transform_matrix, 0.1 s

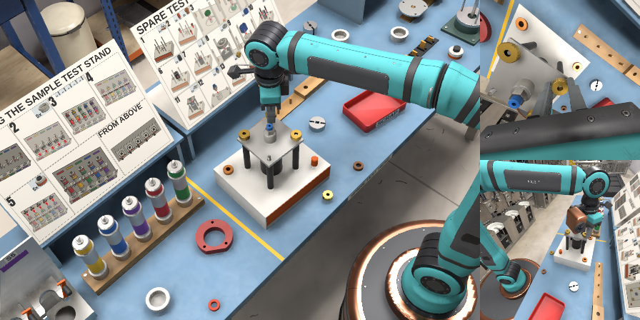R 580 8 208, 0 0 -100, 51 -86 0, 26. Camera 134 782 1216, 35 -49 -80, -86 -50 -7
matrix: 0.858 0.514 0.003 0.580 0.514 -0.858 -0.002 0.008 0.001 0.003 -1.000 0.208; gripper: 0.026

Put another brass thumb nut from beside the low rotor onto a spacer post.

matrix: 0.857 0.515 0.002 0.580 0.515 -0.857 -0.002 0.009 0.000 0.002 -1.000 0.207; gripper: 0.039
